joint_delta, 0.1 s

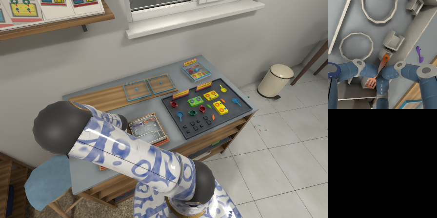R joints -58 47 -40 129 130 24 -92, 489 163 38, 44 11 -89, 90 -3 44, 5, tips 0 -16 132, 7 4 133, -7 4 132. Torso joints 514. Base. Camera 7 118 781, 55 -27 -79, -44 -90 0

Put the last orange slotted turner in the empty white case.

R503501501499499501501505t500497500i502502499m497502500 B500500500
